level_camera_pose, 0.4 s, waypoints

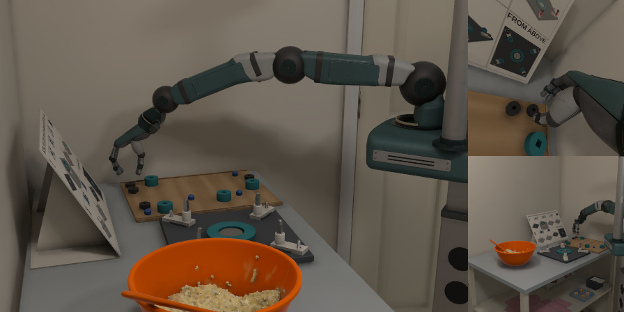R -303 541 1690, 0 100 0, -98 0 18, 39, tips 15 20 125, 24 74 126, 6 74 125. Base. Camera 606, 0 28 96, 100 0 0
R424635673500600500402500518039t500500500i500500500m500500500 B500500500

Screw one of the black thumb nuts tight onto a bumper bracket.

R425645673499600500402499518039
